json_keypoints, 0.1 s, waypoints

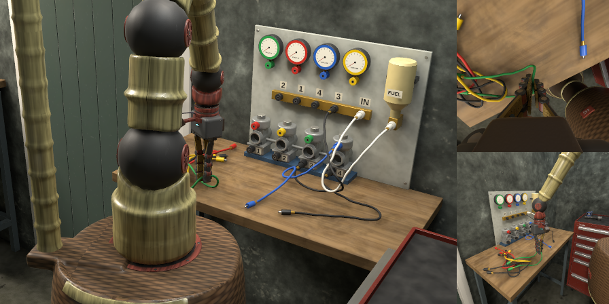R 506 3 53, -1 0 -100, -76 -65 1, 3. Base. Camera -915 -298 746, 91 15 -39, 18 -98 3
{"arm": {"points": [506.9, 3.0, 172.8, 514.8, 10.4, 52.7, 497.0, -4.7, 52.8]}, "base": [0.0, 0.0, 0.000]}

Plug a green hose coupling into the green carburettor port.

{"arm": {"points": [498.0, -3.6, 150.2, 505.1, 2.6, 30.2, 489.7, -10.6, 30.3]}, "base": [0.3, 0.7, 0.000]}
